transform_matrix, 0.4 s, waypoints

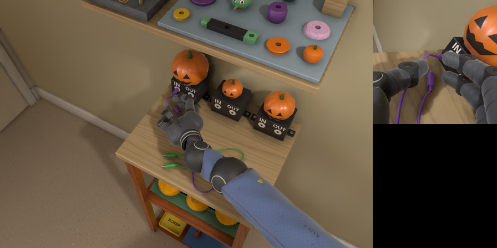R 984 120 65, 75 55 -37, 66 -63 40, 18, tips 0 -21 177, 15 19 178, -15 21 178. Base. Camera 415 -138 864, 53 21 -82, 33 -95 -3
matrix: 0.016 0.661 0.750 0.984 0.548 -0.633 0.546 0.120 0.836 0.402 -0.373 0.065; gripper: 0.018; thumb: 0.000 -0.021 0.177; index: 0.015 0.019 0.178; middle: -0.015 0.021 0.178
base: 0.000 0.000 0.000

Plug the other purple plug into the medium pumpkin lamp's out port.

matrix: -0.114 0.801 0.587 0.998 0.536 -0.448 0.716 0.117 0.837 0.396 -0.378 0.045; gripper: 0.009; thumb: 0.000 -0.016 0.176; index: 0.015 0.016 0.177; middle: -0.015 0.017 0.177
